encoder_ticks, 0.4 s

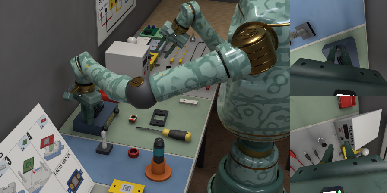R joints 13 15 -7 138 132 147 48, 416 -244 144, 50 0 -87, 87 -2 50, 35. L joints 70 21 -71 62 97 -105 128, 575 173 56, 0 1 -100, 84 -54 0, 19. Torso joints 360. Base. Camera 55 1294 900, 23 -82 -52, -96 -27 1
2191,2213,1970,3616,3546,3722,2597,35,2845,2288,1238,2758,3154,857,3508,19,360,0,0,2048

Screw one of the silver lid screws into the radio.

2191,2213,1970,3617,3546,3722,2597,35,2840,2291,1247,2765,3151,854,3440,0,360,0,0,2048
